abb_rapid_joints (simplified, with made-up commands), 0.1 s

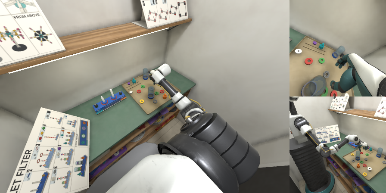R joints 13 41 92 26 -64 21, 515 -504 162, 10 -4 -99, 94 -31 11, 49, tips 15 15 124, 24 79 125, 6 79 125, -10 40 66, -22 39 59. Torso joints 442. Base. Head -38 50. Camera 52 -54 720, 50 -39 -77, -62 -79 0
MoveAbsJ [13.1,41.3,91.7,26.2,-63.7,20.9], v10, fine, tool0;
g_MoveTo 49.4;
Set_thumb [15.1,14.8,123.9];
Set_index [23.6,79.0,125.1];
Set_middle [6.4,79.2,125.2];
Set_ring [-9.7,40.5,65.8];
Set_little [-21.7,39.3,59.2];
Set_torso [441.5];
Set_base [0.0,0.0,0.0];
Set_head [-38.1,50.0];

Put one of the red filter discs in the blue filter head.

MoveAbsJ [9.4,48.0,87.3,35.0,-58.7,18.9], v400, fine, tool0;
Set_thumb [15.0,14.4,124.3];
Set_index [23.7,78.9,125.6];
Set_middle [6.5,78.6,125.7];
Set_ring [-9.7,40.4,65.9];
Set_little [-21.3,39.1,59.3];
Set_base [-0.1,-0.1,0.0];
